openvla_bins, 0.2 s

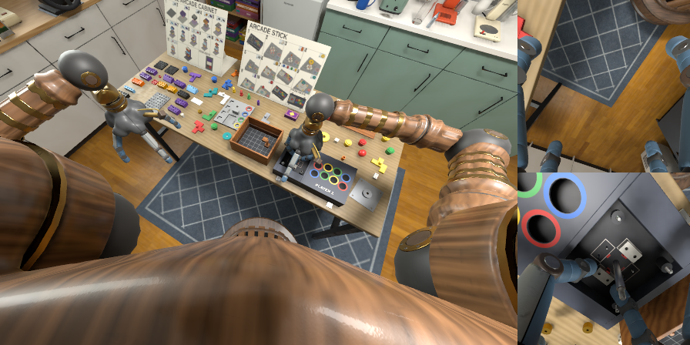R 178 -77 771, -1 41 91, -85 -48 21, 33, tips 0 -26 179, 144 0 159, 0 26 179, -145 0 158. L -404 -119 657, 0 41 91, 69 66 -29, 195, tips 0 110 179, 110 0 179, 0 -110 179, -110 0 179. Base. Camera 1523, 1 -41 -91

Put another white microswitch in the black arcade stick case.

130 119 112 128 128 128 47 128 126 128 128 128 127 128 130 128 128 128 128 128 128 128 128 128 128 255 128 128 128 128 128 128 128 128 128 128 128 128 128 128 128
